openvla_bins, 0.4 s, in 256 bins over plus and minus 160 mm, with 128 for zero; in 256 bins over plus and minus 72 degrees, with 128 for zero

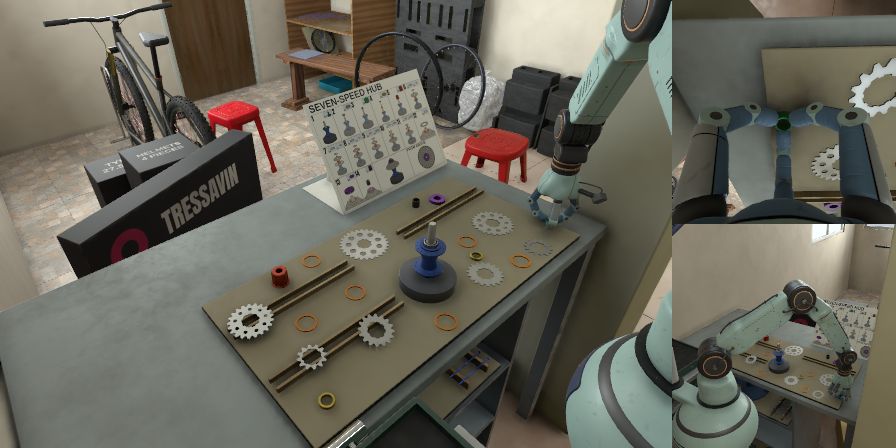R 521 -1 1089, 4 81 58, -99 11 -9, 15, tips 0 -16 132, 13 8 132, -13 7 132. Base. Camera 1490, -4 -81 -58

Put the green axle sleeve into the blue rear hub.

128 127 127 128 128 128 0 128 129 127 126 127 127 129 127 127 128 128 128
